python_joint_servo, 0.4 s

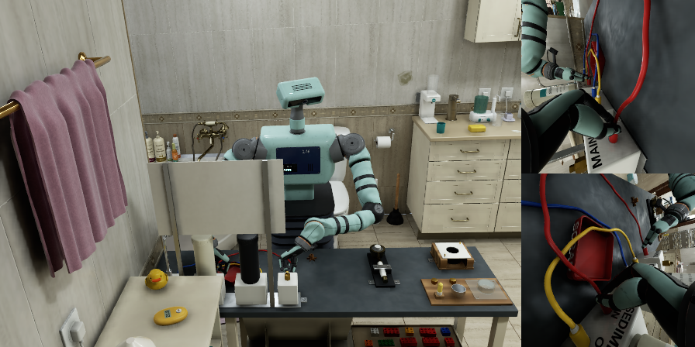R joints 32 44 -14 86 98 -96 -58, 524 -311 46, 40 -19 -90, -7 97 -24, 0, tips 17 34 105, 14 49 106, 6 37 53. L joints 46 21 -53 91 46 -51 -28, 517 -54 43, 69 -5 -72, 7 100 0, 0, tips 14 -30 106, 14 -45 106, 6 -37 54. Torso joints 303. Base. Camera 1912 -23 1089, -91 -7 -41, -5 100 -5
right.servo_j([0.556, 0.771, -0.239, 1.498, 1.706, -1.674, -1.016])
right.gripper.move(0.000)
right.move_thumb(0.017, 0.034, 0.105)
right.move_index(0.014, 0.049, 0.106)
right.move_middle(0.006, 0.037, 0.053)
left.servo_j([0.802, 0.368, -0.917, 1.592, 0.803, -0.894, -0.490])
left.gripper.move(0.000)
left.move_thumb(0.014, -0.030, 0.106)
left.move_index(0.014, -0.045, 0.106)
left.move_middle(0.006, -0.037, 0.054)
torso.move(0.303)
base.move(0.000, 0.000, 0.000)

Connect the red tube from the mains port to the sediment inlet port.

right.servo_j([0.504, 0.793, -0.227, 1.572, 1.704, -1.659, -0.994])
right.move_thumb(0.015, 0.052, 0.097)
right.move_index(0.017, 0.030, 0.098)
right.move_middle(0.006, 0.038, 0.053)
left.servo_j([0.785, 0.373, -0.915, 1.631, 0.787, -0.917, -0.468])
left.move_thumb(0.015, -0.051, 0.098)
left.move_index(0.018, -0.025, 0.097)
left.move_middle(0.006, -0.038, 0.053)
base.move(0.000, 0.000, 0.001)
